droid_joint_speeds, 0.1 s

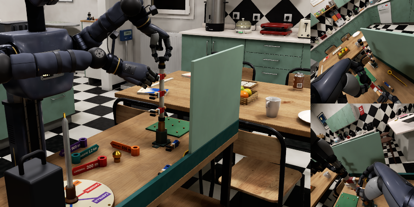R joints 97 31 -92 100 -119 31 -71, 591 79 284, -2 85 -53, 100 2 0, 16, tips 15 25 124, 15 68 125, 6 44 74, -10 40 66, -21 39 60. L joints 129 15 -114 76 95 -105 127, 593 141 350, 14 -4 -99, -25 -97 0, 26, tips 15 -26 124, 24 -67 125, 6 -67 126, -10 -40 66, -22 -39 59. Torso joints 658. Base. Camera 1373 -966 600, -56 77 -30, 81 59 0

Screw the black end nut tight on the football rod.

[0.00, 0.00, 0.01, 0.02, -0.03, 0.01, 0.02, 0.83, 0.000, 0.000, 0.000, 0.000, 0.000, 0.000, 0.000, 0.000, 0.000, 0.000, 0.000, 0.000, 0.000, 0.000, 0.000, 0.05, 0.14, 0.05, 0.26, -0.12, 0.15, -0.16, 0.92, 0.008, -0.081, -0.025, -0.006, 0.041, -0.011, 0.000, 0.044, -0.015, 0.000, 0.000, -0.010, 0.003, 0.000, -0.024, 0.003, 0.000, 0.000, 0.00]
